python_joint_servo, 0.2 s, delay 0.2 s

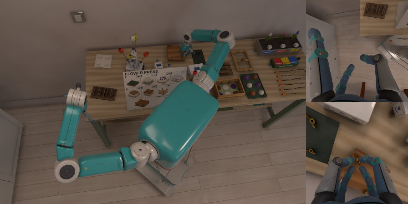R joints 45 101 -73 95 102 -61 -25, 339 -602 76, -1 0 -100, 89 46 -1, 20, tips 0 -16 123, 17 0 123, 0 17 124, -17 0 123. L joints 91 78 -47 112 -79 104 -33, 423 299 411, 33 0 -94, -1 -100 0, 24, tips 0 19 123, 94 0 110, 0 -18 123, -96 0 108. Torso joints 511. Base. Camera -118 429 1390, 26 -37 -89, -77 -64 4
right.servo_j([0.793, 1.761, -1.282, 1.652, 1.778, -1.056, -0.432])
right.gripper.move(0.020)
right.move_thumb(0.000, -0.016, 0.123)
right.move_index(0.017, 0.000, 0.123)
right.move_middle(0.000, 0.017, 0.124)
right.move_ring(-0.017, 0.000, 0.123)
left.servo_j([1.582, 1.354, -0.829, 1.959, -1.377, 1.819, -0.568])
left.gripper.move(0.024)
left.move_thumb(0.000, 0.019, 0.123)
left.move_index(0.094, 0.000, 0.110)
left.move_middle(0.000, -0.018, 0.123)
left.move_ring(-0.096, 0.000, 0.108)
torso.move(0.511)
base.move(0.000, 0.000, 0.000)

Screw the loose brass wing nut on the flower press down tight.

right.servo_j([0.746, 1.760, -1.229, 1.654, 1.771, -1.060, -1.378])
right.move_middle(0.000, 0.016, 0.123)
right.move_ring(-0.016, 0.000, 0.124)
left.move_thumb(0.000, 0.018, 0.123)
left.move_index(0.097, 0.000, 0.108)
left.move_middle(0.000, -0.019, 0.123)
left.move_ring(-0.097, 0.000, 0.109)
base.move(0.000, 0.000, -0.001)
